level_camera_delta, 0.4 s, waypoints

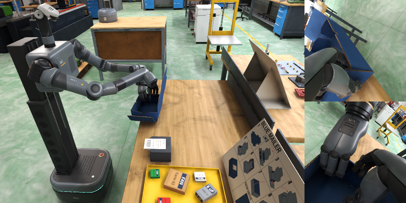R -33 756 1268, -3 100 1, 19 -1 98, 55, tips 17 11 124, 27 82 124, 6 81 124, -16 83 121. L -83 803 1331, 32 95 4, 17 -10 98, 10, tips 17 -42 123, 26 -69 124, 6 -68 124, -14 -68 120. Base. Camera 843, -2 53 85, 100 4 0

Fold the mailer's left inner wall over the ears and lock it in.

R499518498498500501502t500500500i500500501m500503502r500500500 L501502500500500500499t500498499i500499500m500500500r500499501
